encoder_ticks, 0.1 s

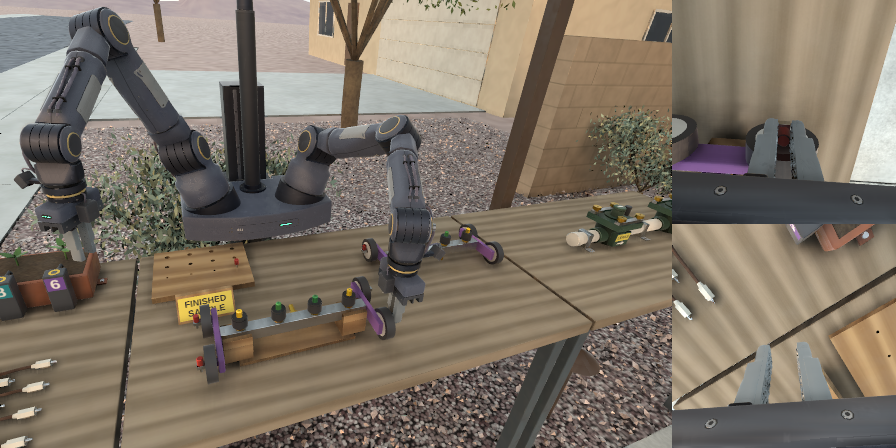R joints 21 14 -5 99 -19 59 -79, 395 -421 195, 0 0 -100, -88 48 0, 22. L joints 11 67 31 53 -51 73 -68, 643 183 76, 0 0 -100, 100 -1 0, 11. Torso joints 592. Base. Camera 1186 -211 641, -81 35 -47, 37 93 6
2288,2209,1987,3179,1827,2717,1155,22,2169,2808,2402,2655,1465,2881,1280,11,592,0,0,2048

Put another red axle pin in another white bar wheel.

2288,2209,1988,3179,1827,2717,1155,22,2169,2809,2402,2654,1465,2882,1279,22,592,0,0,2048
